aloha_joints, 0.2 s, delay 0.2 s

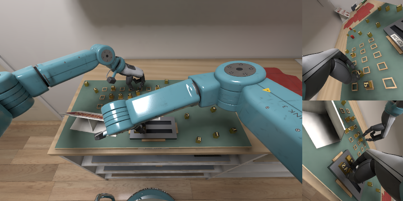R joints 86 -3 -102 102 52 -105 98, 377 29 52, -14 -32 -94, 99 1 -15, 4, tips 15 33 124, 15 61 126, 7 45 64. L joints 80 26 -82 71 91 -52 -27, 582 68 66, 0 0 -100, -41 91 0, 11, tips 15 -28 125, 15 -65 125, 6 -44 74. Torso joints 310. Base. Head 0 52. Camera 143 0 519, 62 0 -78, 0 -100 0
[1.397, 0.448, -1.428, 1.243, 1.585, -0.900, -0.463, 0.12, 0.015, -0.028, 0.125, 0.015, -0.065, 0.125, 0.006, -0.044, 0.074, 1.493, -0.058, -1.780, 1.778, 0.915, -1.826, 1.711, 0.05, 0.015, 0.033, 0.124, 0.015, 0.061, 0.126, 0.007, 0.045, 0.064, 0.310, 0.000, 0.000, 0.000, -0.002, 0.900]

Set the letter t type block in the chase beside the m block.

[1.395, 0.446, -1.428, 1.239, 1.586, -0.899, -0.466, 0.12, 0.015, -0.028, 0.124, 0.015, -0.066, 0.125, 0.006, -0.043, 0.074, 1.392, -0.069, -1.794, 1.843, 0.689, -1.954, 1.769, 0.00, 0.016, 0.040, 0.123, 0.016, 0.053, 0.123, 0.007, 0.044, 0.065, 0.311, 0.000, 0.000, 0.000, -0.005, 0.900]
